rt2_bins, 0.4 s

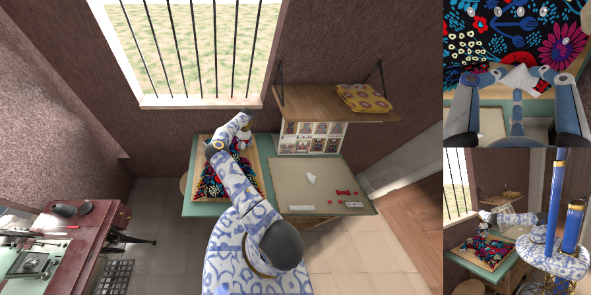R 638 17 71, 0 -1 -100, 87 -49 0, 45, tips 0 -29 146, 28 16 146, -27 16 146. Base. Head 0 52. Camera 16 151 827, 62 0 -78, 0 -100 0

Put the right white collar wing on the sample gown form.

0 173 173 133 128 127 126 200 128 128 128 128 128 128 128 128 128 128 128 128 128 128
